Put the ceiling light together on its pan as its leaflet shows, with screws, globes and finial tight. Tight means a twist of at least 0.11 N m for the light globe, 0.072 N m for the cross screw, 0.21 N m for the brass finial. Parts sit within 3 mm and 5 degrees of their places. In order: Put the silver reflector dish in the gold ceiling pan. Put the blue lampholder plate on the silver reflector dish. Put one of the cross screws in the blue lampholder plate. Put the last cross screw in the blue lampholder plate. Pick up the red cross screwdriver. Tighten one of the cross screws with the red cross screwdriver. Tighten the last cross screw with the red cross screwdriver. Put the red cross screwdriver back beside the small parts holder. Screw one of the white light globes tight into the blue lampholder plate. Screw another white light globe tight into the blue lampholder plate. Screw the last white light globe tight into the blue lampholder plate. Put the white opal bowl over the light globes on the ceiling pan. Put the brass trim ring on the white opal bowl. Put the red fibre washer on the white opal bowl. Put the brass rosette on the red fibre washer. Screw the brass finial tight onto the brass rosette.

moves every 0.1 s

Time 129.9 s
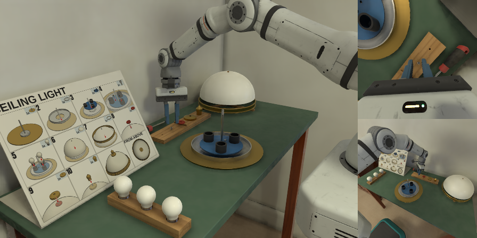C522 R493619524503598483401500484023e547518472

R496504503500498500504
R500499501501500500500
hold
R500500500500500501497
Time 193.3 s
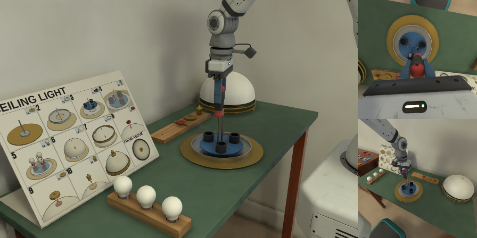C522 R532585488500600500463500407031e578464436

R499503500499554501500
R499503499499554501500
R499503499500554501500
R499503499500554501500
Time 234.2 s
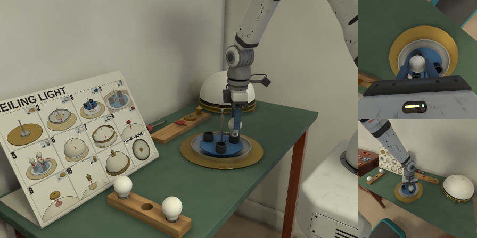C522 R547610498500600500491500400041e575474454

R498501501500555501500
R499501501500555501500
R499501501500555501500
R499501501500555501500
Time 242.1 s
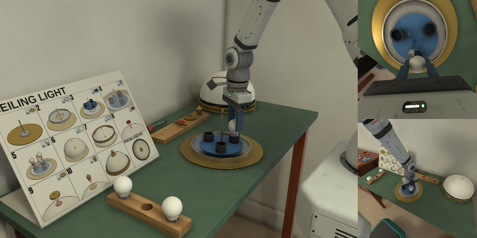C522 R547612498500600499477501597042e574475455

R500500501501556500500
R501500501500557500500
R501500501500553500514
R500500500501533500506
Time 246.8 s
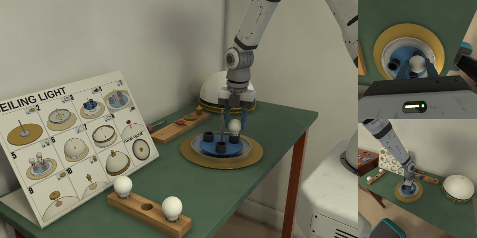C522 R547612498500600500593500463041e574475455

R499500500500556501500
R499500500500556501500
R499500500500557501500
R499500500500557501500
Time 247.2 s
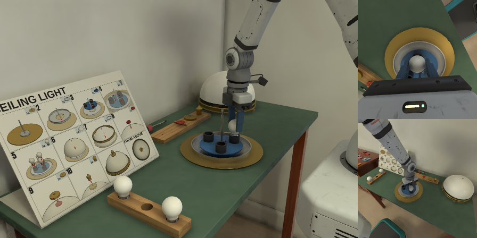C522 R547612498500600500535500406041e574475455

R499500500500557501500
R499500500500556501500
R499500501500556501500
R499500501500557501500
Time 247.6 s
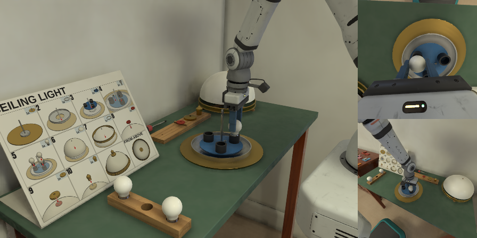C522 R547612498500600500444501417041e574475455

R499500501500557501500
R499500501499556501500
R499500501500556501500
R499500501500557501500
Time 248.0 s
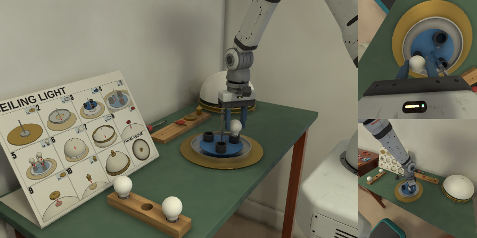C522 R547612497501600500401501486041e574476455

R499500501500557501500
R500500501500556501500
R500500501500556501500
R500500501500557501500
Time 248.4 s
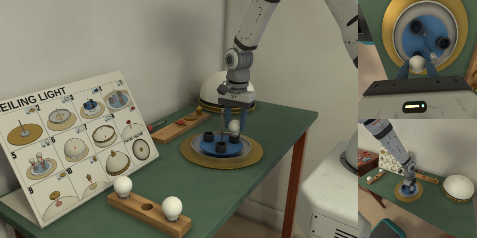C522 R547612498500600499424501565041e574476455

R500500501501557501500
R500500501501557500500
R500500501500556500500
R500500501500556500500
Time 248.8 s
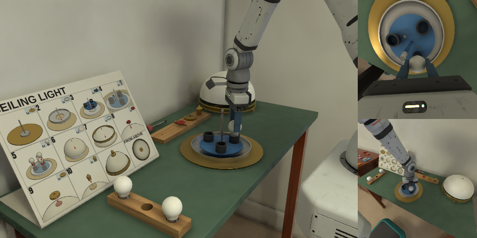C522 R547613498500600499498501600041e574476456

R500500501501557500500
R500500500501553500514
R500500500500533500508
R500500500500512500500
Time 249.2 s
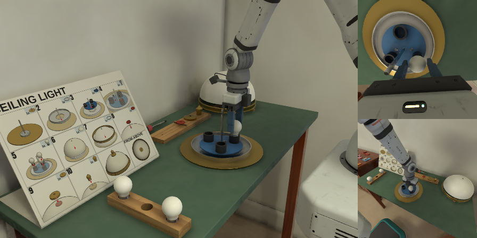C522 R547613498500600499556500583051e574476456

hold
R501500500501496500500
R501500500500478500500
R500500500500458500500
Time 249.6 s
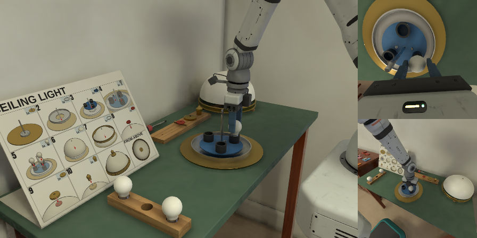C522 R547613498500600500537500593049e574476456

R500500500500449500500
R500500499500447500500
R500500500500447500500
R500500500500447500500
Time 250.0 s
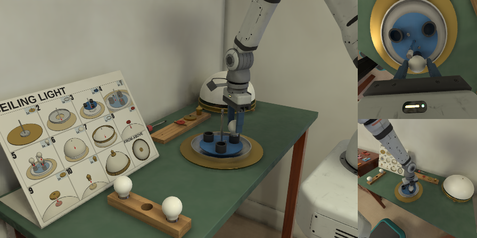C522 R547613498500600500460500592049e574476456

R500500500500447500500
R500499500500447500500
R500499500501448500500
R500500500501448500500
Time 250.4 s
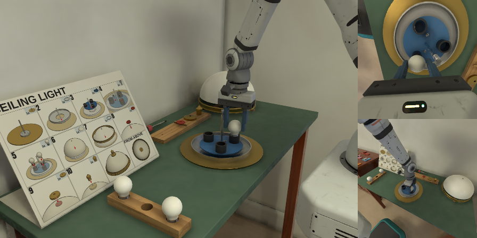C522 R547613498500600500407500537049e574476455

R500500500500447499500
R500500500500447499500
R500500500500447500500
R501500499500447500500
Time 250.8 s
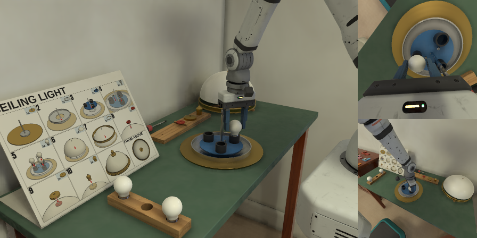C522 R547613498500600500409500459049e574476456

R501500500500447500500
R500500500500447500500
R500499500500448500500
R500499500501448500500
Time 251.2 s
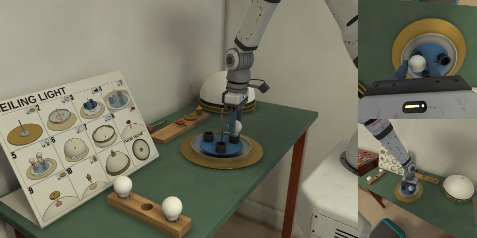C522 R547613498500600500464500407049e574476456

R500500500501447500500
R500500500500450499496
R500500500500469499500
R500500500500489500500
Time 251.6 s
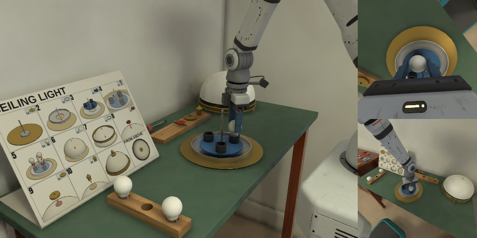C522 R547613498500600500521500402045e574476456

hold
R500500500500500500496
hold
R500500501500500500496
hold
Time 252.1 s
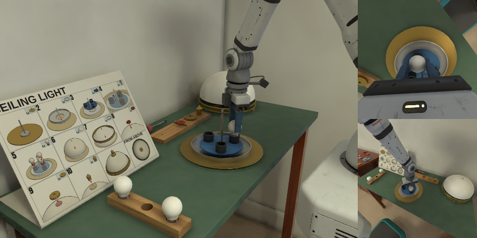C522 R547613498500600500521499402042e574476456

hold
hold
R500500501500521500500
R500500501500541500500
R500500501500549500500
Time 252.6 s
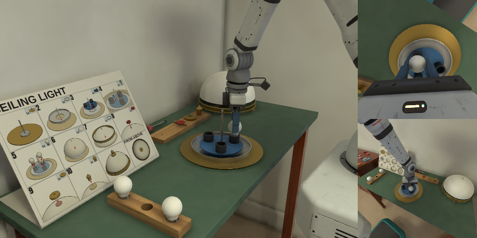C522 R547613498500600500492500400042e574476456

R500500501500550500500
R500500500500550500500
R500500500500549501500
R500500501500549501500
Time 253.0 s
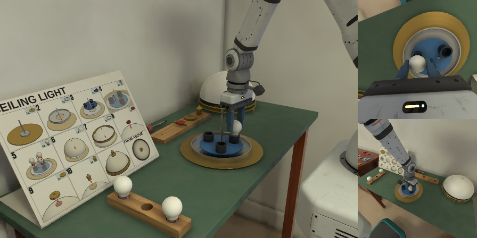C522 R547613498500600500427500431042e574476456

R500500500500549500500
R500500500500549500500
R500500500500550501500
R500500500500549501500
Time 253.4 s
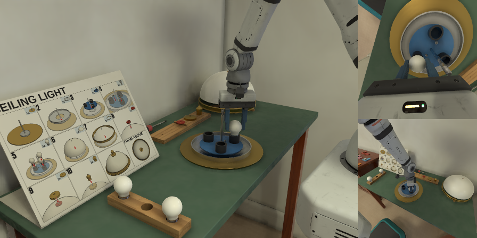C522 R547613498500600500400500498042e574476456

R500500500500547500500
R500500500500536501500
R500500500500525501500
R500500500500519501500
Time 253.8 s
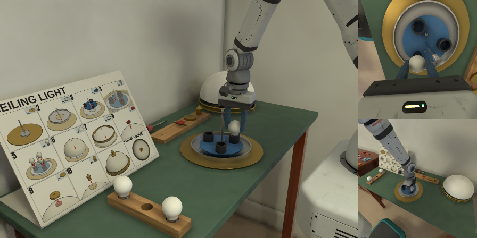C522 R547613498500600500414500550042e574476456

R500500500500518501500
R500500500500518500500
R500499500500517500500
R500499500500513500500
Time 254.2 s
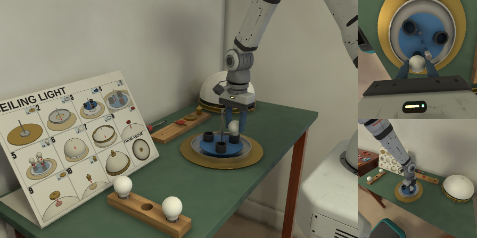C522 R547613498500600500430500571042e574476456

R500500500500499500500
hold
hold
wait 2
R500500500500500500514
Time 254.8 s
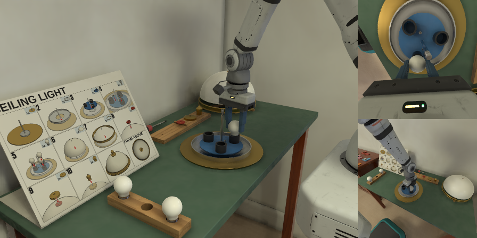C522 R547613498500600500429500571042e574476456

R500500500500500500510
hold
hold
hold
hold
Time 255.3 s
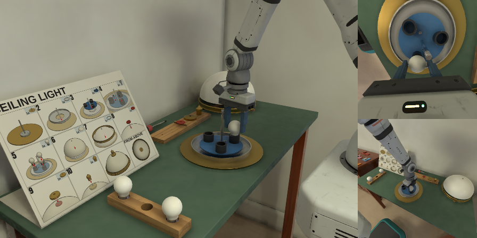C522 R547613498500600500429500571052e574476456

R500477500
R500455499500499500500
R497449496500497500500
R492457492500494500500
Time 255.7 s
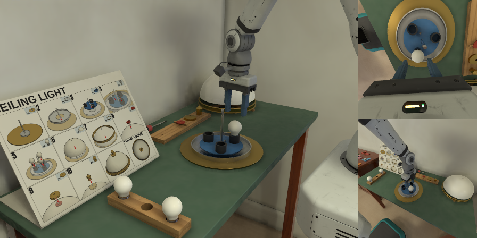C522 R546596497500600500427500569052e579469447

R484469486500487500500
R478479477500481500504
R472489471500476500500
R467496468500473500500
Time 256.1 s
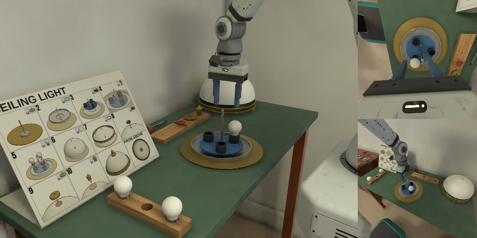C522 R537589488500600501412500548056e579464437

R464501465499470500500
R461504462499468500500
R459507460500466500500
R458509458500465500500
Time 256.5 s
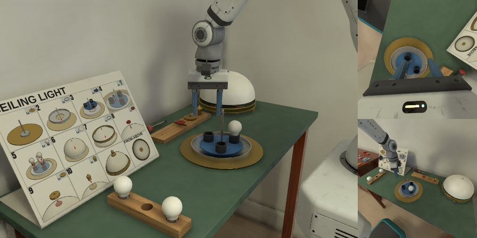C522 R519591470501600501400501496056e571465431

R458509458500465500500
R458509459499465501500
R458509459499465501500
R458509458499465500500
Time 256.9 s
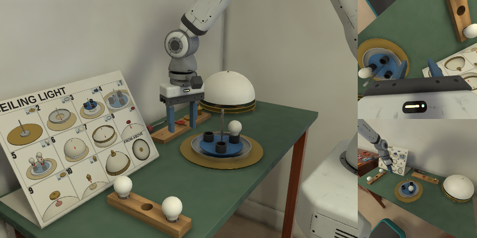C522 R501594452500600500416501446056e560468425

R458509458500465500500
R458510458500465501504
R459510458499465501500
R458509458499465500500
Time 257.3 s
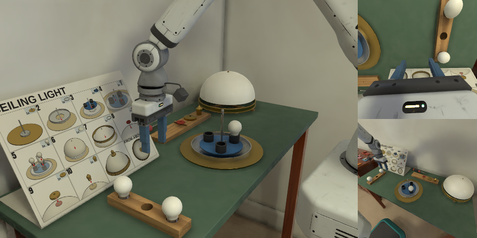C522 R483599434500600500454500411060e549474418

R458509459500466500500
R460511461500467501500
R470516470499474501500
R480519480499483501500
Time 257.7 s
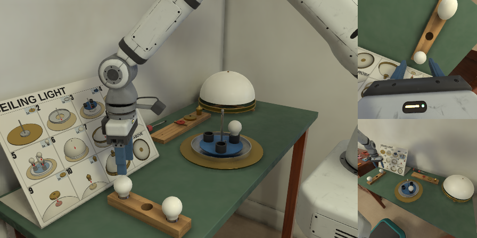C522 R468604419500600500496500400060e537483411

R490513491500492500503
hold
R501500500
R501500500500501501495
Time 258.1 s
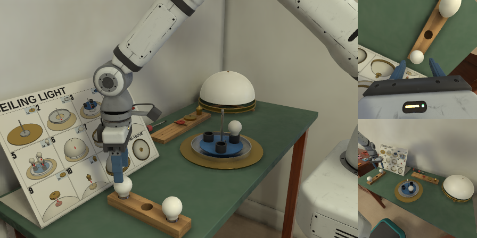C522 R467607418500600500500500400063e535486410

hold
hold
R500499500500500500505
hold
hold
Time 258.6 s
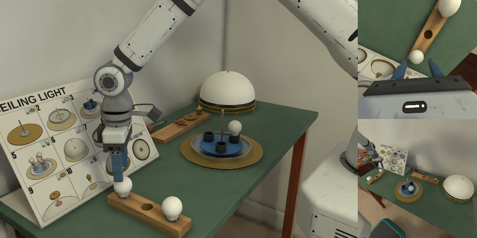C522 R466607418500600500500500400058e535485410

hold
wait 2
R501506502499500500496
R501512503
R501515502
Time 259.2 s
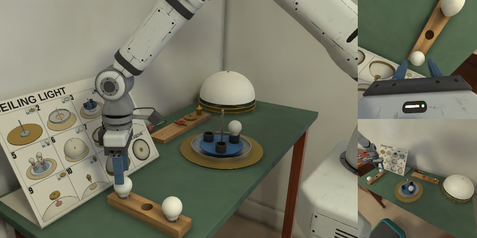C522 R466610418500600499500499400054e534487410

R500513500
R500513500
R500512500
R501510500
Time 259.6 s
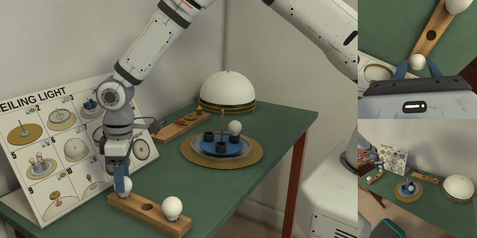C522 R467615418500600499500499400054e531490411

R500508500500500500503
R500504500
R500501500
R500499500500500500496
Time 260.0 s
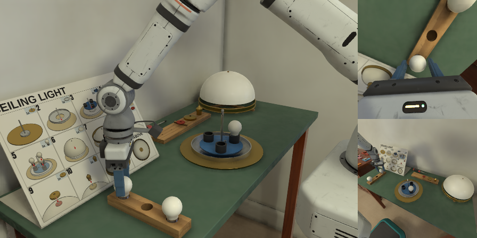C522 R467617418500600499500499400057e530491411

R500500500500500500496
R500500500
R501500500500500500496
R501499500500500500496
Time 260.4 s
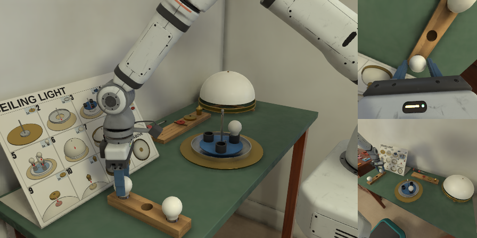C522 R467617418500600499500499400053e530491411

hold
R500500500500500500496
hold
R500500500500500500496
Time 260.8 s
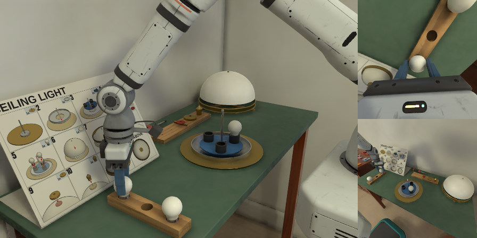C522 R467617418500600499500499400044e530491411

R500499500500500500496
R500499500500500500496
hold
R500500500500500500496
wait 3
R500493500
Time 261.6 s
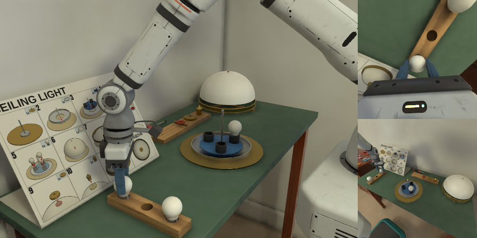C522 R467617418500600499500499400042e530491411

R500485500
R500479500
R502477502500499500500
R510478514500492500500
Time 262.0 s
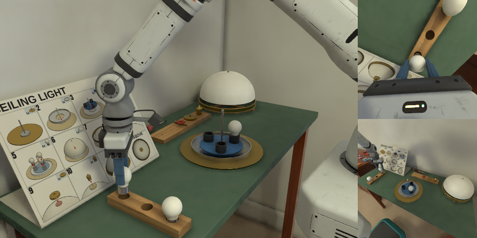C522 R467609419500600499500499400042e534487411

R520482528500484500500
R528489539500477500500
R533494545501473500500
R535497548501472500500
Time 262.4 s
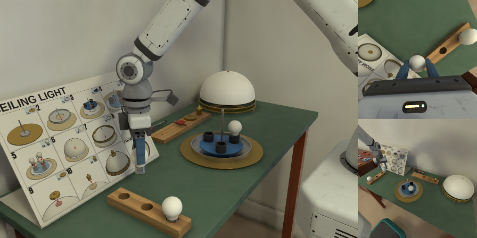C522 R478604434500600499531499405042e542480418

R535497549501472500500
R534496549501472500500
R535496548501471499500
R535496548501471499500
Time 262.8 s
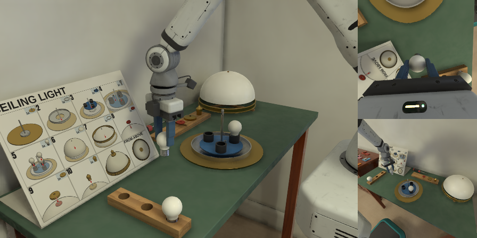C522 R493603455500600499568500426042e550476428

R534497549501472500500
R534497549500472500500
R535496548501471500500
R535496548501471500500
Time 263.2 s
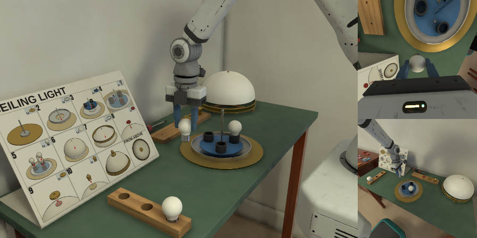C522 R506601473500600499590500456042e558474439

R534496548501472500500
R533498547501472499500
R531501543501474499500
R523508531500481500500
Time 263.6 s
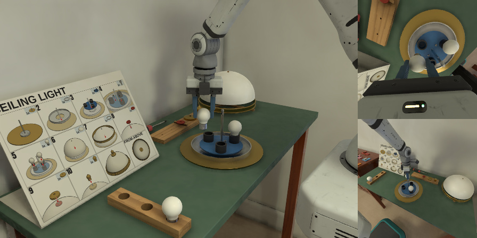C522 R522601496500600499600500501042e565475448

R513514519500489500500
R505511508
hold
R501499499501500500500
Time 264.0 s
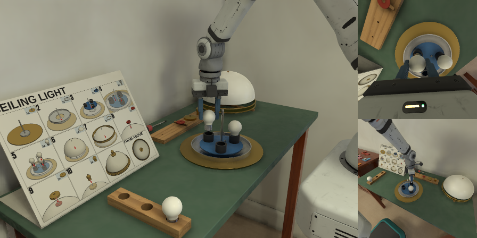C522 R525605501500600499599500510042e566478452

hold
R500500500
hold
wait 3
R500504500
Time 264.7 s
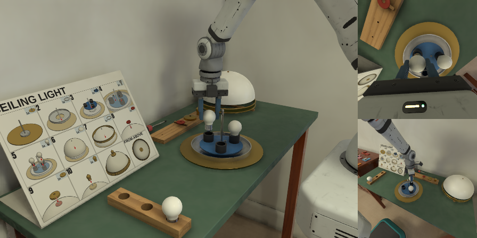C522 R525604501500600500599500511042e566478452

R500508500
R499510500
R500510500
R500508500
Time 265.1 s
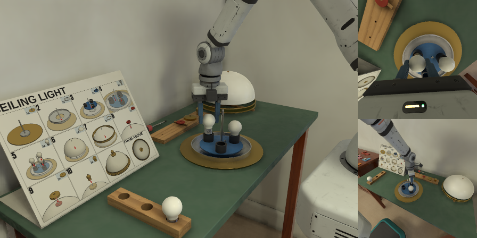C522 R525608501500600500599500511042e564480454

R500506500
R500504500
hold
hold
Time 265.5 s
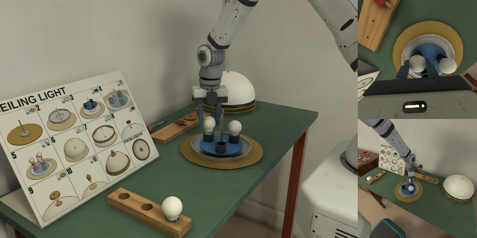C522 R525610501500600500599500511042e564481455

R499500500500522501500
R499500500500545501500
R499500500500554500500
R499500500499555501500
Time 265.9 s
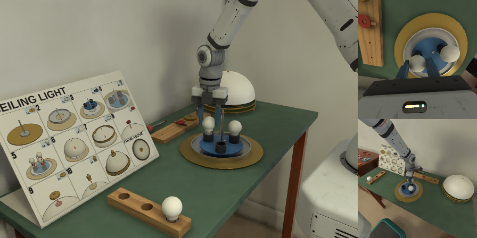C522 R525610501501600500592499460042e564481455

R499500500500555501500
R499500500500555500500
R499500500500555500500
R499500500500555501500
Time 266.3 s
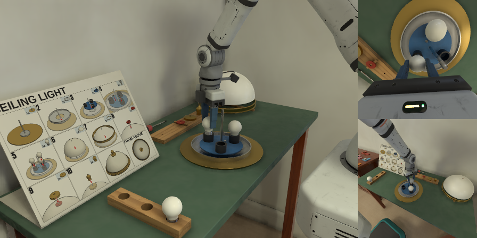C522 R525610501500600500533500406042e564481455

R499500500500555501500
R499500500499555500500
R499500500499555500500
R499500500500555501500
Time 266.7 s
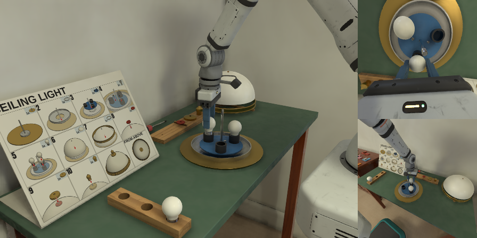C522 R525611501501600500454500411042e564481455

R499500500500555501500
R499500500499555501500
R499500500499554501500
R499500500500554501500
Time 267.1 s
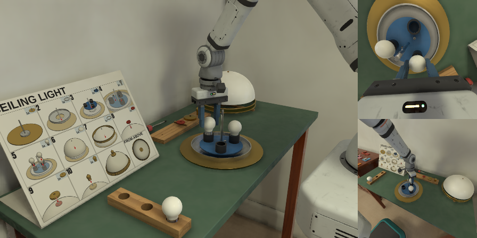C522 R525611501501600500407500462042e564481455

R499500500500555501500
R499500500500555501500
R499500500500555501500
R499500500500554501500
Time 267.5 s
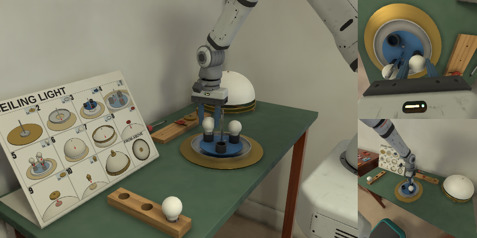C522 R525611501501600500409501541042e563481455

R499500500500554501500
R499500500500555501500
R499500500500555501500
R499500500500555501500
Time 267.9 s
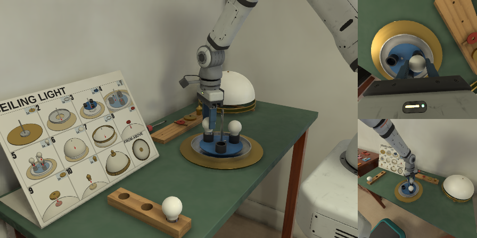C522 R525611501501600500468500595042e563481455

R499500500500554501500
R499500500500551500515
R499500500500532500507
R499500500500512501500
